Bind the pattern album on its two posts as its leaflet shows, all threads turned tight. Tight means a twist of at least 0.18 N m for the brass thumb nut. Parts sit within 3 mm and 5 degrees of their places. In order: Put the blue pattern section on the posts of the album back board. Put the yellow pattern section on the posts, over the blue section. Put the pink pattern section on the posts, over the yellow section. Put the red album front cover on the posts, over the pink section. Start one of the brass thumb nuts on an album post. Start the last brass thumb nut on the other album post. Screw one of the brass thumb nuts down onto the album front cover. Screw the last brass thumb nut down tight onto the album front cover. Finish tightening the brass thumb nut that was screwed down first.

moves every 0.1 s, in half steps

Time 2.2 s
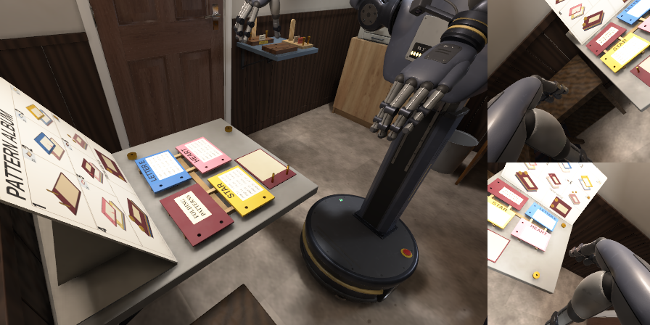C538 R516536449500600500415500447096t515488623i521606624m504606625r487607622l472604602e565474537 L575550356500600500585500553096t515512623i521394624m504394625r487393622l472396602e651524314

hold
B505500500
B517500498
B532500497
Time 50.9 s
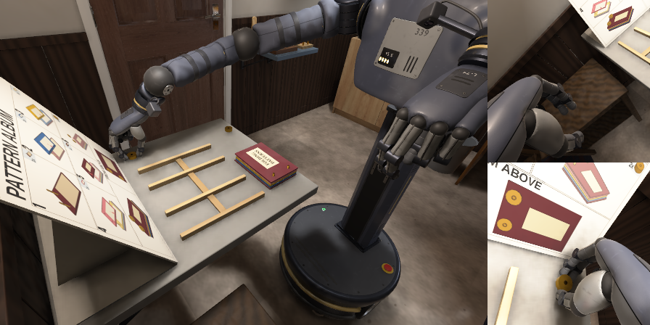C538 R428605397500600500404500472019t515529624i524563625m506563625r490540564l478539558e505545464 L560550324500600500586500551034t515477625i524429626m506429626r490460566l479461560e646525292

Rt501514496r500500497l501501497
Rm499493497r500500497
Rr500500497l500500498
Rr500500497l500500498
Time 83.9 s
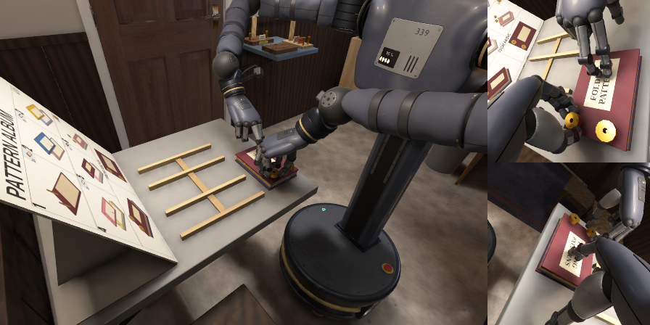C538 R510599408501600495554495416096t515488623i524606624m506606625r490541566l479539560e506520499 L525597374500600499596500472018t515470624i524437625m506438625r491460560l479460554e594525306

Rm499499502 L499502498502572499500l500499498
L499502498502556499500
L501502497502550499500r499499498l500499498
L498502496502548499500e494490506
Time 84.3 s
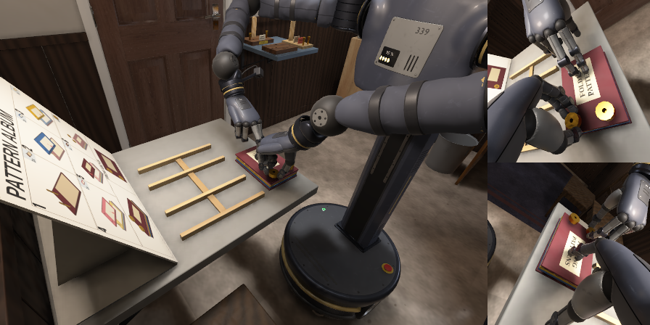C538 R510599408501600495554495416096t515488623i524606624m507607625r490541566l479539560e506520499 L525597374499600499575500434018t515470624i524437625m506437625r490459557l478459552e594514307

L498502496501550497500e503534496
Re493490479 L499502498501554497500r500498499
L499502498502558499500
L499502498500562500500
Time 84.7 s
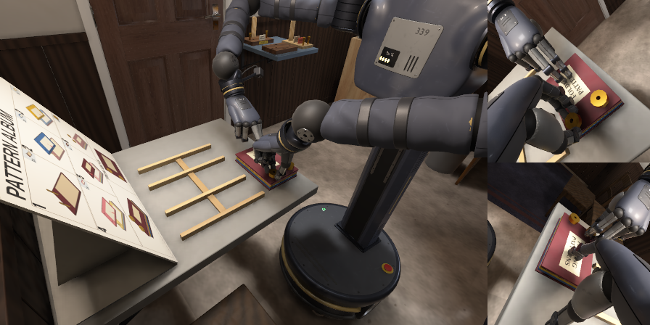C538 R510599408501600495554495416096t515488623i524606624m507607625r490541566l479539560e506520499 L525597374500600500543500410018t515470624i524437625m506438625r490458556l478458551e594523307

Rm498499502 L501502497500576500500
L499502498500592500500
L498502496500602500500e439526556
L498502496500608500500
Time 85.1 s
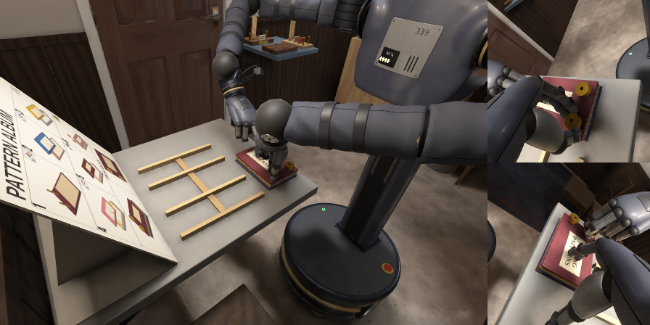C538 R510599408501600495554495416096t515488623i524606624m506607625r490541566l479539560e506520499 L525597374499600500475500403018t515471624i524438625m506438625r490458556l478458551e585532315

L499502498500610500500e429506579
L499502498499610498500
L498502496497610499500e441490584
L498502496497608499500
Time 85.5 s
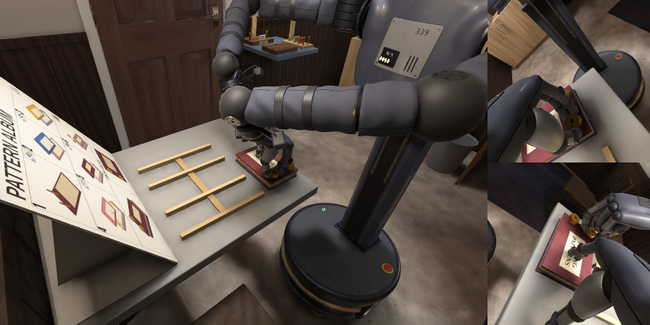C538 R510599408501600495554495416096t515488623i524606624m506607625r490541566l479539560e506520499 L525597374499600501412500453018t515471624i524438625m506439625r490458556l478458551e571532332

L498500496497574499500
hold
Rm498498502 L500502496500506500500t499485496i499507498m500505498l500500499
hold
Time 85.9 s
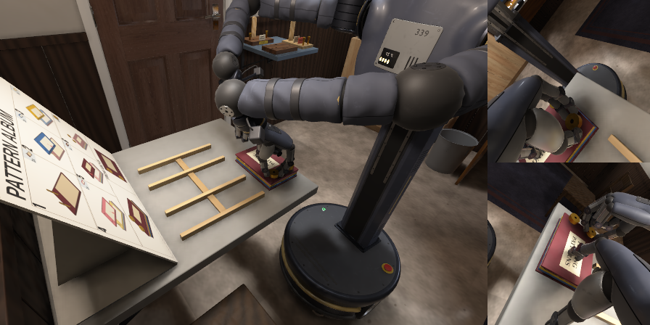C538 R510599408501600495554495416096t515488623i524606624m506607625r490541566l479539560e506520499 L525597374500600501403500474018t516472624i524438625m506439625r490458556l478458551e567532338

hold
Lt500487497i499505499
Rm498498502 L498502496500492500500t500495499i500502499m500502499e501492497
L498502496500454500500t500501500i500499500m500499500e516498471
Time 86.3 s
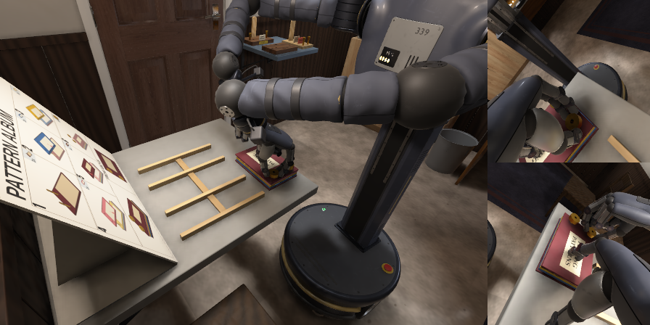C538 R510599408501600495554495416096t515488623i524606624m506607625r490541566l479539560e506520499 L525597374500600500404500472019t515472624i524438625m506439625r490457556l478458551e567531338

L498502496500412500500t500502500i500498500m500498500
L498502496500394500500t501503500i500497500m500497500e550508421
L497502495500390500500t501503500i500496500m500496500
L498502496500390500500t501504500i500494500m500493500r500500503l501502502e569500417
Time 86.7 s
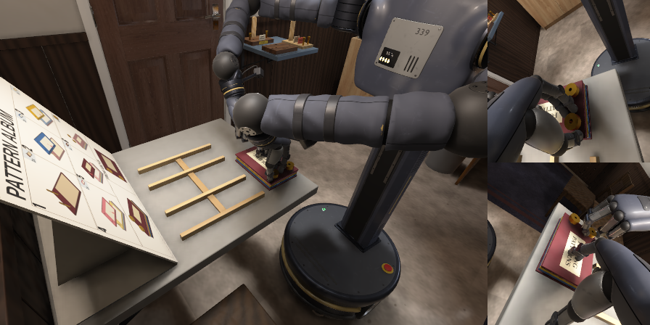C538 R510599408501600495554495416096t515488623i524606624m506607625r490541566l479539560e506520499 L525597374500600499447499415025t515475625i524435625m506435625r490457556l478458551e577532323

L498502496503390501500t500502500m500495500r500501504l501502505
L496500497503392501500r500502507l500501504e571476430
Rm499498503 L497502499501396502500l500501506
L497500499501414502500t500499500i500499500r500499503e538444466
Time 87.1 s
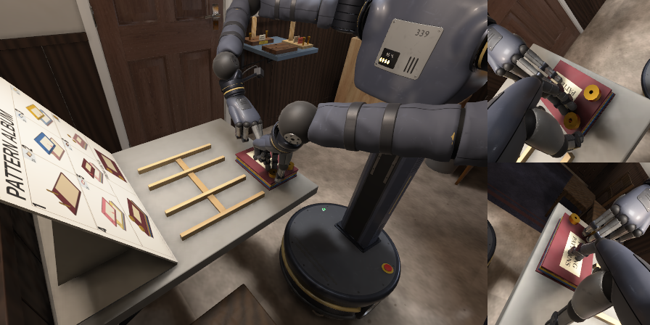C538 R510599408501600495554495416096t515488623i524606624m506606625r490541566l479539560e506520499 L525597374500600499532499405032t515477625i524430625m506430625r490459563l478461557e591528309

L497500499501436502500r500500502
L496502497500446500500r500500502l501500502
Rm499498502 L496504497502446499500r500501502e495436507
L498502496502448499500e492442511
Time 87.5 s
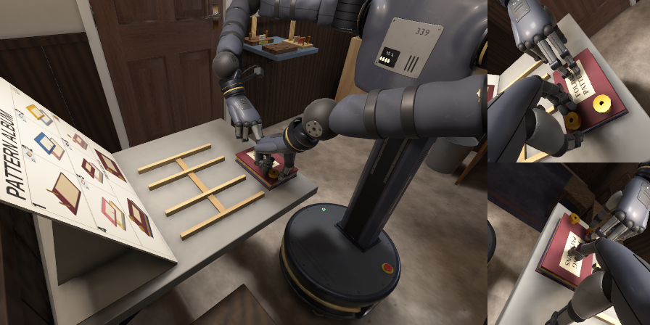C538 R510599408501600495554495416096t515488623i524606624m506606625r490541566l479539560e506520499 L525597374500600499568500427032t515477625i524430625m506430625r490459565l479461560e593515308

L499502498502452499500e501476502
L499502498500454500500r500500501
L496502497500454500500
L496502497500448500500
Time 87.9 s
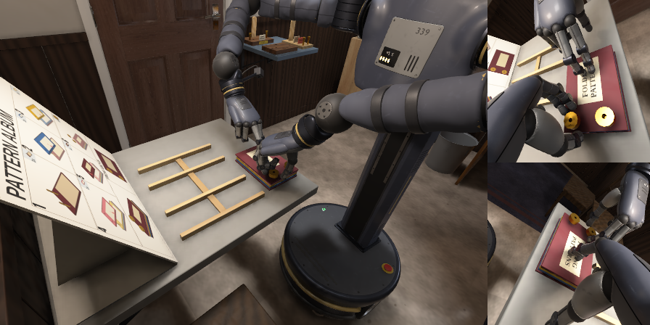C538 R510599408501600495554495416096t515488623i524606624m506606625r490541566l479539560e506520499 L525597374500600500589500454032t515477625i524430625m506430625r490459566l479461560e594514307

L496502497500430500500
Re493494479 L495502498500412500500e482552512
L495502498500400500500
L495502498500394500500e443536549
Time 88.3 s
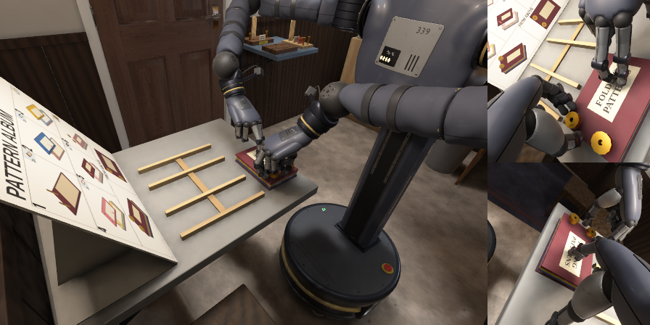C538 R510599408501600495554495416096t515488623i524606624m506606625r490541566l479539560e506520499 L525597374500600500600500510032t515477625i524430625m506430625r490459566l479461560e590525310

L496502497500390500500
L496502497500392500500
L497502499499428498500e457524551
L500504500497472499500
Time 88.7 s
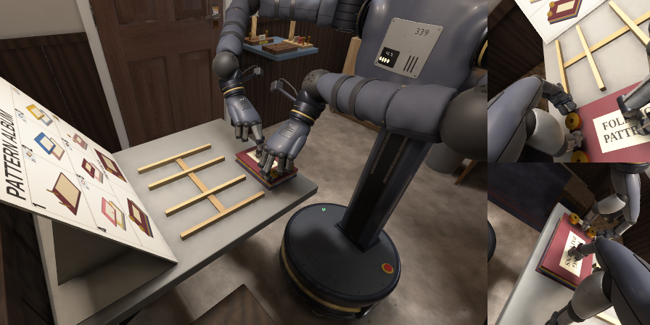C538 R510599408501600495554495416096t515488623i524606624m506607625r490541566l479539560e506520499 L525597374499600500568500574032t515477625i524430625m506430625r490459566l479461560e579532321

L499502498499494498500
hold
hold
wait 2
L498504496t500494500i500506500m500506500
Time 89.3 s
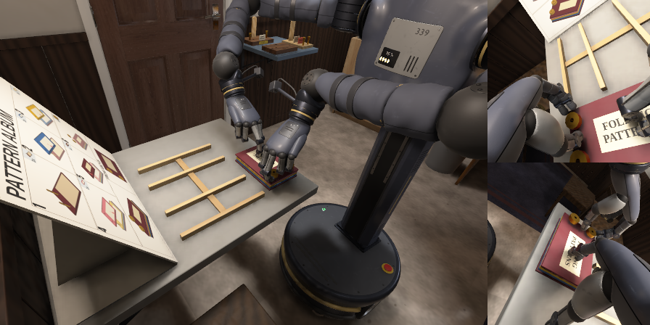C538 R510599408501600495554495416096t515488623i524606624m506607625r490541566l479539560e506520499 L525597374500600500567500574032t515477625i524430625m506430625r490459566l479461560e578532322

Li500510500m500510500
Li500505500m500505500
L496502497500502500500t500495500i500502500m500505500
Lt500497499i499502499m500501499
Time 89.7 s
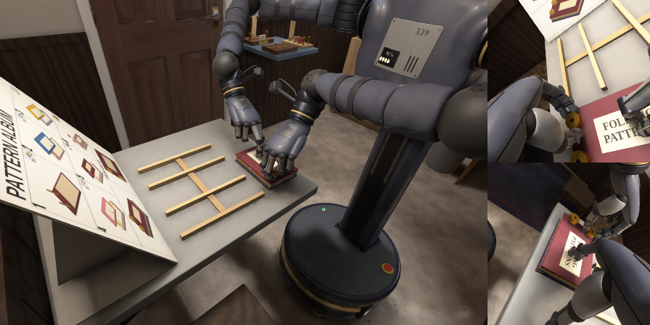C538 R510599408501600495554495416096t515488623i524606624m506607625r490541566l479539560e506520499 L525597374500600500567500574021t515472625i524435626m506436625r490459566l479461560e578532322

L497502499500508500500t501491497i499505498m500504498r500500498l500500498
L496504497500546500500t501486496i499508498m500506497r500500497
L496502497500586500500t501486496l501500497e547468445
L498502496502606499500r500500497
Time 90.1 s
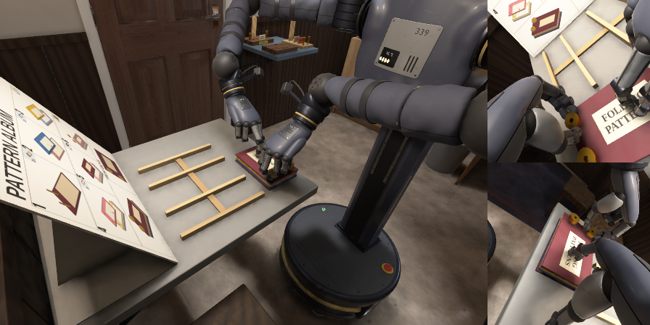C538 R510599408501600495554495416096t515488623i524606624m506607625r490541566l479539560e506520499 L525597374500600500588500547018t515471624i524437625m506437625r490460564l479461558e583529316

L499502498502608499500r500500497l501499497e561460444
L499502498500604500500r500500497
L499504498502598499500r500500497l500500498
L497502499502578499500m499507498r500500497l500500498e511440494
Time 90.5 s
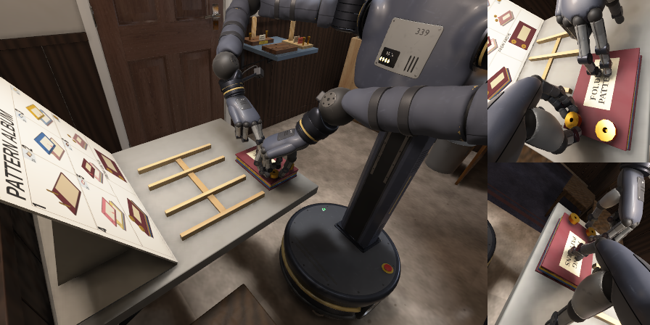C538 R510599408501600495554495416096t515488623i524606624m506606625r490541566l479539560e506520499 L525597374500600499596500471018t515470624i524437625m506437625r490460560l479460555e594520307

L499502498502556499500
Rm498498502 L500502500502544499500r500499497l500499498e484444520
L499502498502540499500e484454520
L496502497500540500500e494490506
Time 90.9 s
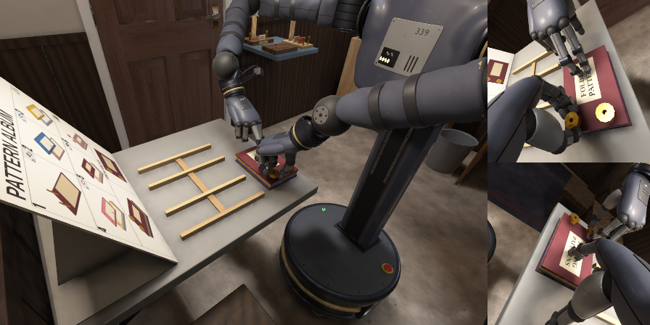C538 R510599408501600495554495416096t515488623i524606624m506607625r490541566l479539560e506520499 L525597374500600500579500439018t515470624i524437625m505437625r491459557l479460552e591508310

L497502499500542500500r499499499l500499499e509542486
L499502498500548500500e515576481
L499504498500556500500
L499502498499558498500
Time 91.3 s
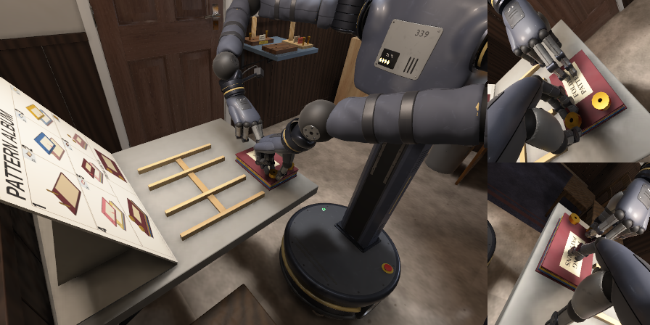C538 R510599408501600495554495416096t515488623i524606624m506606625r490541566l479539560e506520500 L525597374499600500553500415018t515470624i524437625m505438625r490458556l478459551e594520307

L499502498501566497500
L499504498502582499500e464548531
L499504498500596500500
Rm499497503 L499504498500604500500
